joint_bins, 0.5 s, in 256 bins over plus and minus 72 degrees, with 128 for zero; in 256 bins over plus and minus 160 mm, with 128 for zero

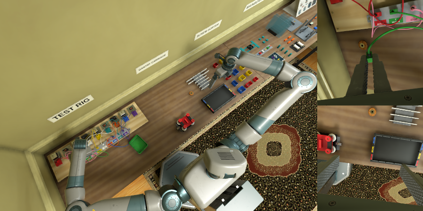R joints -5 124 15 113 125 -84 27, 438 -459 403, 0 0 -100, 0 -100 0, 128. L joints 105 65 -115 94 74 -97 27, 561 616 183, -10 47 -88, -5 -88 -46, 11. Torso joints 694. Base. Camera 193 223 1353, 32 -24 -92, -58 -81 0

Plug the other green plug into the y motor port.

128 128 128 128 128 128 128 255 118 111 130 105 126 126 188 0 128 128 128 128
